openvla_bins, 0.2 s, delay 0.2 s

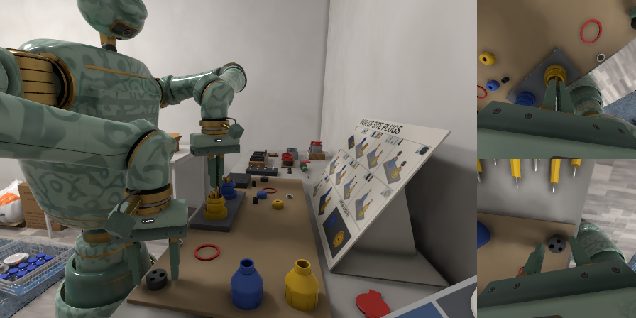R -138 191 396, 0 98 22, -99 4 -16, 49. L -55 56 585, 1 98 22, -91 10 -40, 5. Camera 303, -1 -98 -22

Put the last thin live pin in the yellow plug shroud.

128 128 128 128 128 128 113 128 136 130 128 128 128 0
